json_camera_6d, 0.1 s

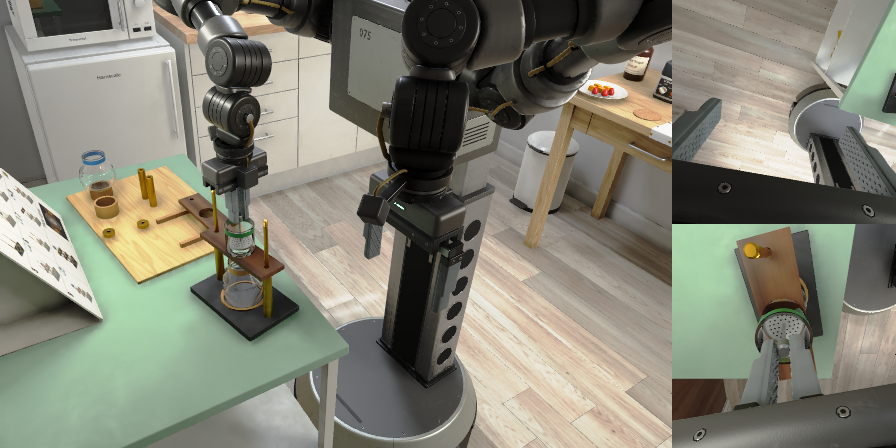R -182 -19 1064, -4 82 57, 70 -39 61, 12. L 84 60 694, -5 82 57, -61 -48 64, 110. Base. Camera 820, 5 -82 -57
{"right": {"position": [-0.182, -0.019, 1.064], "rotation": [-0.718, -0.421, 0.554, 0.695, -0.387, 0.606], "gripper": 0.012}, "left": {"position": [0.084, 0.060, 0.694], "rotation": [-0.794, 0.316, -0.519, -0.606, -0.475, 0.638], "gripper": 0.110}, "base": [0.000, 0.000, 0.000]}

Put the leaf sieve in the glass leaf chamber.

{"right": {"position": [-0.183, -0.011, 1.070], "rotation": [-0.718, -0.420, 0.555, 0.695, -0.385, 0.607], "gripper": 0.000}, "left": {"position": [0.084, 0.060, 0.694], "rotation": [-0.794, 0.316, -0.519, -0.606, -0.475, 0.638], "gripper": 0.110}, "base": [0.000, 0.000, 0.000]}
